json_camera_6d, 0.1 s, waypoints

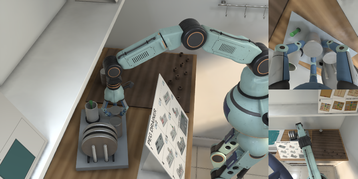R -88 98 1518, 1 76 65, 6 65 -76, 50, tips 0 -35 146, 28 17 146, -27 16 145. Base. Camera 1148, -2 -77 -64
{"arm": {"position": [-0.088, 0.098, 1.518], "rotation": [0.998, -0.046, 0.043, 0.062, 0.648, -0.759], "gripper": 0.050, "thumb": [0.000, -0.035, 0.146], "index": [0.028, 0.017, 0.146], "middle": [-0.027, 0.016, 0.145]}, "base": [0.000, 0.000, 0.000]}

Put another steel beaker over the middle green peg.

{"arm": {"position": [-0.087, 0.105, 1.524], "rotation": [0.998, -0.048, 0.042, 0.063, 0.637, -0.768], "gripper": 0.035, "thumb": [0.000, -0.017, 0.140], "index": [0.006, 0.002, 0.136], "middle": [-0.007, 0.005, 0.136]}, "base": [0.000, 0.000, 0.000]}
